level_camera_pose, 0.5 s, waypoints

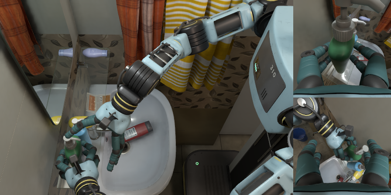R -133 689 284, -56 67 -49, -80 -28 53, 112, tips 19 -66 131, 19 66 131, -19 65 132, -19 -66 131. L -205 800 310, -40 44 81, 90 0 44, 44, tips 19 32 130, 19 -28 131, -19 -32 131, -19 28 131. Camera 939, 0 85 53, 100 0 0
R467672321444567451420472553112t500500500i500500500m500500500r500500500 L449700328460544581590500544044t500500500i500500500m500500500r500500500

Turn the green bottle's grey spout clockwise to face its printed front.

R468663322444567451421473555112r500501500 L455695315461548578589500545087t500519500i500476500m500480500r500524500
